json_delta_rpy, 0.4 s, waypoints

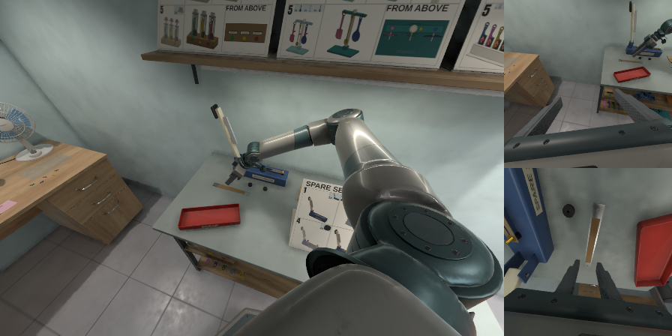R 682 -313 79, 45 30 -84, -56 83 -1, 40. L 535 385 343, 57 -52 -63, -62 -78 9, 128. Base. Head -36 43. Camera 122 -48 732, 59 -43 -68, -59 -81 0

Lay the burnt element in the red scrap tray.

{"right": {"position": {"x": -15.6, "y": -81.6, "z": 45.4}, "rotation": {"roll": -0.3, "pitch": 1.1, "yaw": 0.0}}, "left": {"position": {"x": 0.2, "y": -0.3, "z": -0.2}}}
